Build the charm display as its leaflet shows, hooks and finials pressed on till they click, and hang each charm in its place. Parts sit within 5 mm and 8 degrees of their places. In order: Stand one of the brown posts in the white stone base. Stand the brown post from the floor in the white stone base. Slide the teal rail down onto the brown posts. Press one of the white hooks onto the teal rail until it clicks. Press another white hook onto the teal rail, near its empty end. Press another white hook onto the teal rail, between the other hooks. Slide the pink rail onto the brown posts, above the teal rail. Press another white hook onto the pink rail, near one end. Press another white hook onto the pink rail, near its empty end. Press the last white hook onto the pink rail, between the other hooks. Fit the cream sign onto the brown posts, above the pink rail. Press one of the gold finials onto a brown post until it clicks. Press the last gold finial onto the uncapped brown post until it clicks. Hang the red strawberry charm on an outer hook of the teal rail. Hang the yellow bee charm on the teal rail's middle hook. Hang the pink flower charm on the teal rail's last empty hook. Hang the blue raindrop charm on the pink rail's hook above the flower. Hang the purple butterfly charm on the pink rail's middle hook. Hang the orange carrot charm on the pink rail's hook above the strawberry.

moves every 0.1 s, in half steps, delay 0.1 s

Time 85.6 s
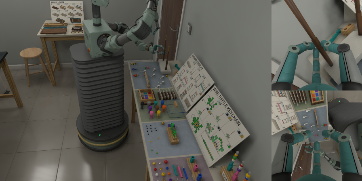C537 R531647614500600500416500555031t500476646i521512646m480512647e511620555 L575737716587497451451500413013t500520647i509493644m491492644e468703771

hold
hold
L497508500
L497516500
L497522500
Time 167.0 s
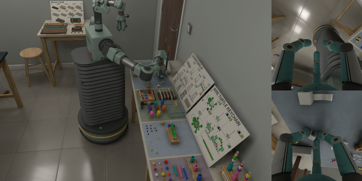C537 R562762647509598518412500547014t500472648i507504647m493504647e525708573 L469708779500600500595500469032t500524646i521488647m479488647e407655812

Rt500504500
Rt500505499
Rt500506498
Rt500506498i499499500
Rt500506498i499498500m501498500
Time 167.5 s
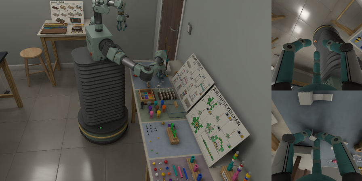C537 R562762647509598518412500547012t500475648i507505647m493505647e525708573 L469708779500600500595500469032t500524646i521488647m479488647e407655812

Rt500506498i499497499m502497499
Rt500506498m502496499
R499498498i499498499m502496498
R499486498
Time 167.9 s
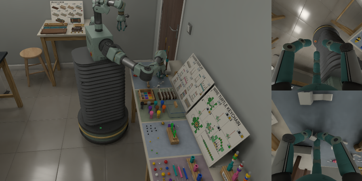C537 R562762647509598518412500547012t500476648i507505647m493505647e525708573 L469708779500600500595500469032t500524646i521488647m479488647e407655812

R499466498
R498452501
R496448505
R486444518
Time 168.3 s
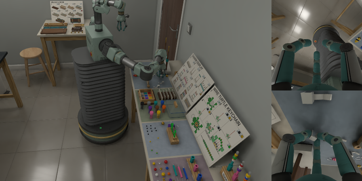C537 R562757647510598518412500547012t500476648i507505647m493505647e525706573 L469708779500600500595500469032t500524646i521488647m479488647e407655812

R472432533
R460418550
R454406565500498500500
R458400577500488500500
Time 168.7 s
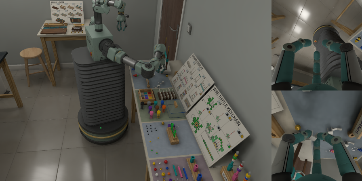C537 R558748651510598518412500547012t500476648i507505647m493505647e528703576 L469708779500600500595500469032t500524646i521488647m479488647e407655812

R465398584498476501500
R479400586498464501500
R492400589500460503500
R506402591501458502500
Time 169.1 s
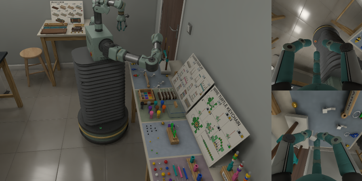C537 R552729666507598518406500534012t500476648i507505647m493505647e537692592 L469708779500600500595500469032t500524646i521488647m479488647e407655812

R517404592501458502500
R531408592502458499500
R543412590502460499500
R554418589502468499500
